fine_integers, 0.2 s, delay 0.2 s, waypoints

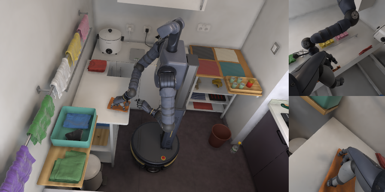R 399 97 16, 1 0 -100, 100 -7 0, 62, tips 15 -6 124, 15 99 125, 6 43 74, -10 40 66, -22 39 59. L 242 10 -1, 83 -37 -42, -38 17 -91, 34, tips 15 -13 124, 15 -80 125, 7 -44 74, -10 -40 66, -22 -39 60. Base. Camera 253 1202 1370, -4 -69 -73, -99 -5 9
39907,9712,1564,22931,21473,114,6190,1547,-571,12409,1545,9892,12455,626,4347,7447,-988,4034,6628,-2164,3928,5926,24198,1026,-80,-12226,18785,-12011,3391,1469,-1306,12396,1478,-8023,12496,652,-4371,7387,-966,-4034,6560,-2157,-3860,5966,0,0,0

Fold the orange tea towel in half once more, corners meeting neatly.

39999,9626,1368,22789,21427,246,5879,1447,-171,12509,1491,9829,12507,627,4348,7458,-993,3971,6605,-2146,3927,5930,24908,1969,669,-12923,19838,-10908,2670,1488,-1939,12397,1578,-7523,12496,646,-4375,7325,-972,-4031,6522,-2057,-3960,5866,8,0,-1
